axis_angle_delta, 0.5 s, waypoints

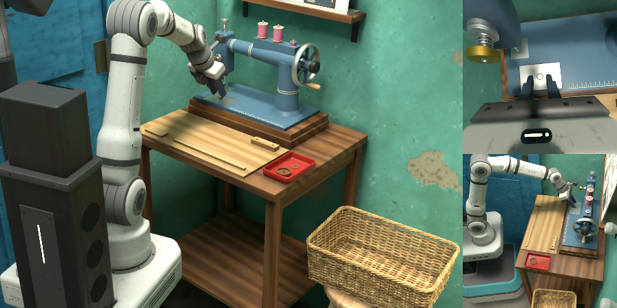R 645 2 86, 48 -15 -86, -31 -95 -1, 26. Base. Camera -974 -716 793, 82 34 -46, 39 -92 1

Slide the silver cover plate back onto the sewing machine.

position: -5.1 1.5 4.5; rotation: 0.02 0.07 1.00 1.1; gripper: 6.4
base: 0.0 0.0 0.0
